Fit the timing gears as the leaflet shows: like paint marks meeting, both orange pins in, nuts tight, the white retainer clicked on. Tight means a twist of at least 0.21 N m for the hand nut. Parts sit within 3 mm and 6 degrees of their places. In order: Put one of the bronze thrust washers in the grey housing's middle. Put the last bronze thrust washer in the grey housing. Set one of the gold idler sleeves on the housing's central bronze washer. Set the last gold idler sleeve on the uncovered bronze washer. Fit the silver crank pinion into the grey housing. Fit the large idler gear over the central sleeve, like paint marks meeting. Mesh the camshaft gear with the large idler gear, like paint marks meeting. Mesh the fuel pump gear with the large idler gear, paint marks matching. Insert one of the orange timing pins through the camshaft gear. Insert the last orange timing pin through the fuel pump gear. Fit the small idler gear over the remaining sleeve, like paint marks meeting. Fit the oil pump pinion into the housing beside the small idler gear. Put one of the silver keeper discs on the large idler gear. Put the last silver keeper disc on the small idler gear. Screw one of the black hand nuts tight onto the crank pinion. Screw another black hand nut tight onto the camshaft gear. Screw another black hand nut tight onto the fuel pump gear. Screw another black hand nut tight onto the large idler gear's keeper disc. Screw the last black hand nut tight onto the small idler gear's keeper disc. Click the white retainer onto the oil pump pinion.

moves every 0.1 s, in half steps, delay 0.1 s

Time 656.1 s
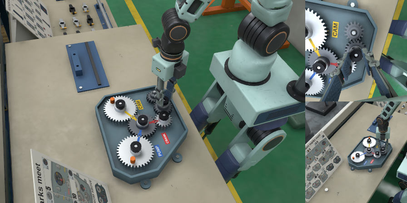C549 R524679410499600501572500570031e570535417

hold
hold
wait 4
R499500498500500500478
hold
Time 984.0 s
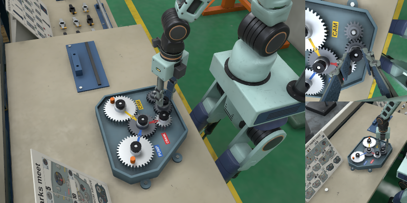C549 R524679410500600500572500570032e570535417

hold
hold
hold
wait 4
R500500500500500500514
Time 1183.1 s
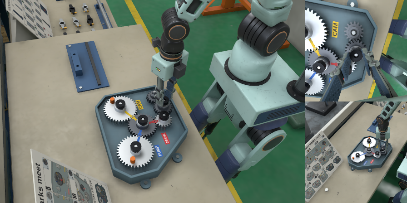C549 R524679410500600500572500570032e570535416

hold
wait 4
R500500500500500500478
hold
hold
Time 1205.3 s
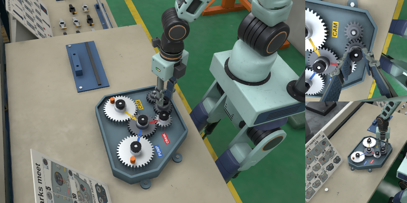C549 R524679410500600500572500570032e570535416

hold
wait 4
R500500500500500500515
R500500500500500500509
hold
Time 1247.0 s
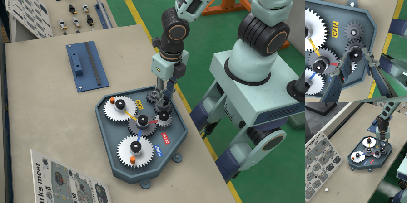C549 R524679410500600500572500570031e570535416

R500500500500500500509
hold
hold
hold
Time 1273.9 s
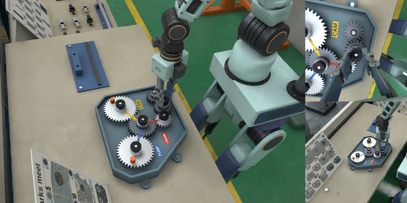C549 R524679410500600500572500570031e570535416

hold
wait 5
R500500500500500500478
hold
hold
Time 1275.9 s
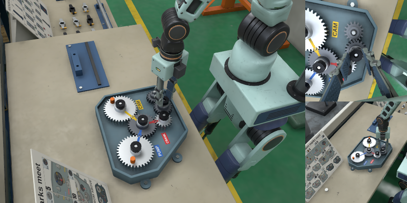C549 R524679410500600500572500570039e570535416

hold
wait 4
R500500500500500500478
hold
hold
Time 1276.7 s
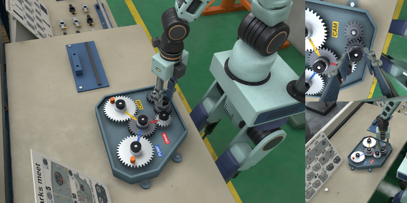C549 R524679410500600500572500570035e570535416

hold
hold
hold
hold
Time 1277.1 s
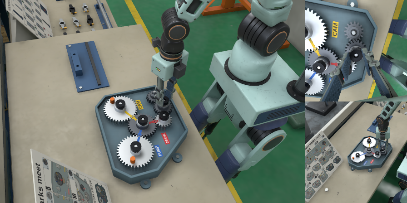C549 R524679410500600500572500570031e570535416

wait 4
R500500500500500500515
R500500500500500500509
hold
hold
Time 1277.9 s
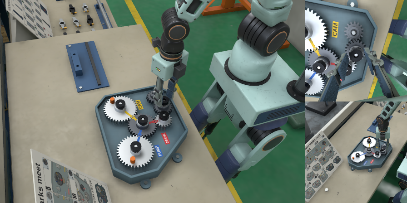C549 R524679410500600500572500570042e570535416

hold
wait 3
R500500500500500500478
hold
hold
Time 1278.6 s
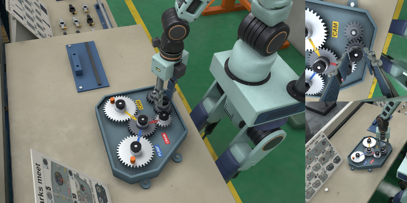C549 R524679410500600500572500570035e570535416

hold
hold
hold
hold
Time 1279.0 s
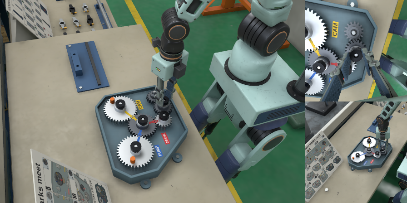C549 R524679410500600500572500570031e570535416

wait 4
R500500500500500500514
R500500500500500500509
hold
hold
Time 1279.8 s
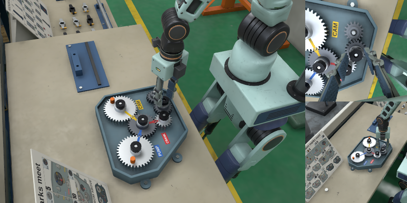C549 R524679410500600500572500570041e570535416

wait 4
R500500500500500500478
hold
hold
hold
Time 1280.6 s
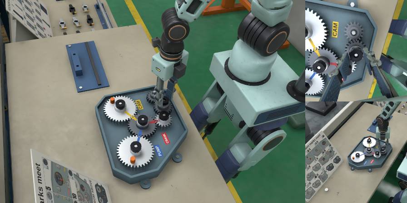C549 R524679410500600500572500570033e570535416

hold
hold
hold
hold
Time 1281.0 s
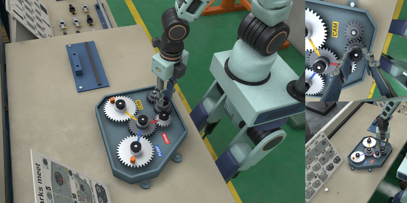C549 R524679410500600500572500570031e570535416

hold
hold
hold
R500500500500500500515
R500500500500500500509
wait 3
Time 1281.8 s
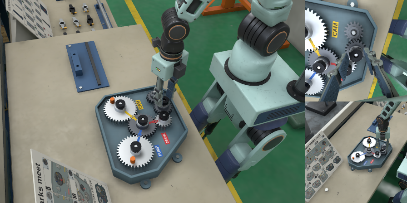C549 R524679410500600500572500570041e570535416

hold
hold
hold
R500500500500500500478
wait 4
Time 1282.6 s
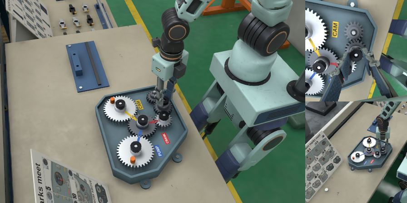C549 R524679410500600500572500570032e570535417

hold
hold
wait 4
R500500500500500500514
R500500500500500500509
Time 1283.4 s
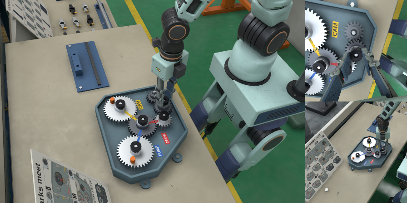C549 R524679410500600500572500570031e570535416

hold
hold
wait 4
R500500500500500500478
hold
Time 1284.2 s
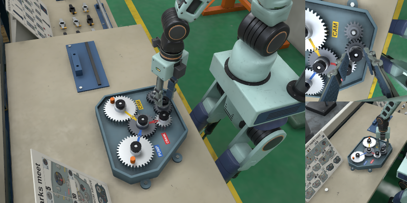C549 R524679410500600500572500570041e570535416

hold
hold
hold
hold
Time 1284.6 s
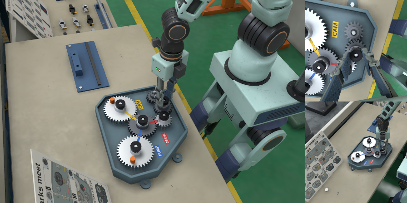C549 R524679410500600500572500570032e570535416

hold
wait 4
R500500500500500500514
R500500500500500500509
hold
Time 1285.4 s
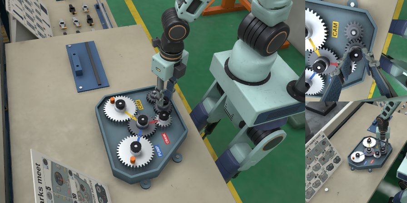C549 R524679410500600500572500570033e570535416

hold
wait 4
R500500500500500500478
hold
hold
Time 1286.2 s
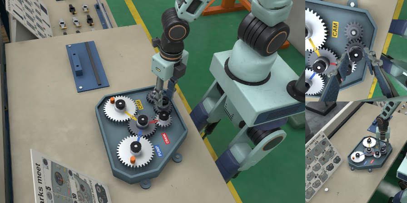C549 R524679410500600500572500570037e570535416

hold
hold
hold
hold
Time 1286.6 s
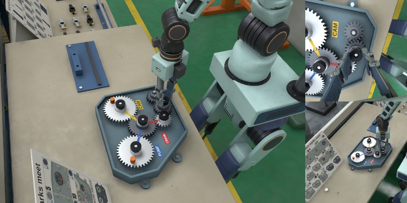C549 R524679410500600500572500570031e570535416

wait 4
R500500500500500500514
R500500500500500500509
hold
hold
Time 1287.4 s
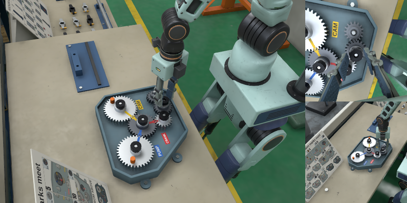C549 R524679410500600500572500570040e570535416

hold
hold
hold
hold
R500500500500500500478
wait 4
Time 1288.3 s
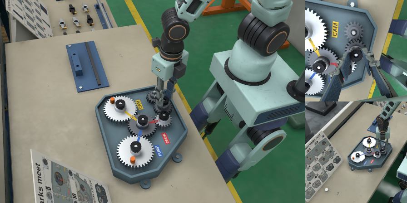C549 R524679410500600500572500570032e570535416

hold
hold
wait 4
R500500500500500500514
R500500500500500500509
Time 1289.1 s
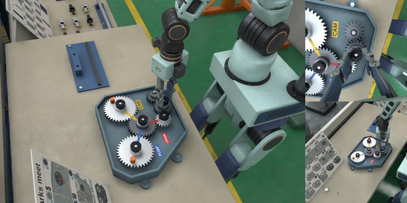C549 R524679410500600500572500570031e570535416

hold
hold
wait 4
R500500500500500500478
hold
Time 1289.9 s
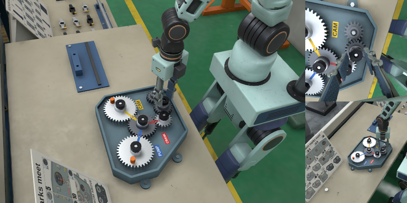C549 R524679410500600500572500570041e570535416

hold
hold
hold
hold
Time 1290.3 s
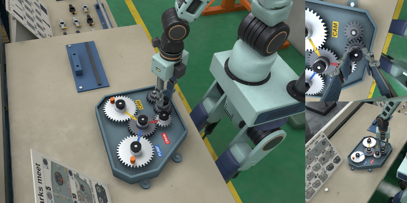C549 R524679410500600500572500570032e570535416

hold
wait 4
R500500500500500500515
R500500500500500500509
hold
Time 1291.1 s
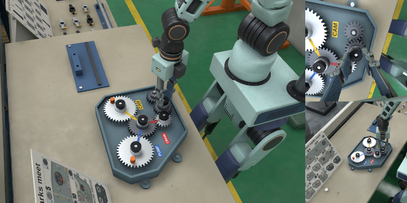C549 R524679410500600500572500570033e570535416

hold
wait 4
R500500500500500500478
hold
hold
